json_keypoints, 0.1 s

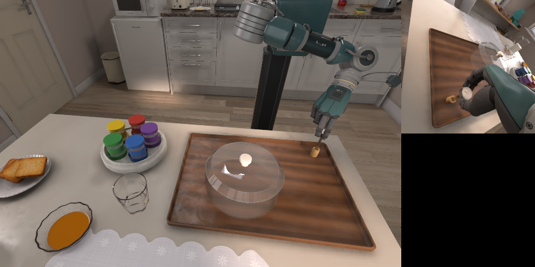R 525 68 112, 1 -1 -100, 81 -59 1, 25, tips 15 28 124, 24 67 125, 6 68 125, -10 41 57, -21 40 52. Base. Camera 1086 -240 529, -76 -12 -63, -14 99 -2
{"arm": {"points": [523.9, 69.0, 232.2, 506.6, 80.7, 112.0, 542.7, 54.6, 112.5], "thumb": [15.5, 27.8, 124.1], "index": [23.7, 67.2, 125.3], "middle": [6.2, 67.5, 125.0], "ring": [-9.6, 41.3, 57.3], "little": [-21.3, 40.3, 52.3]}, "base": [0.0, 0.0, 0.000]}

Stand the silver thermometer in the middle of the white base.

{"arm": {"points": [524.2, 62.5, 281.9, 513.1, 69.6, 161.8, 537.0, 52.3, 162.1], "thumb": [16.2, 41.1, 120.6], "index": [22.6, 59.6, 123.4], "middle": [6.0, 59.8, 122.2], "ring": [-10.6, 42.0, 56.7], "little": [-20.9, 40.2, 52.5]}}
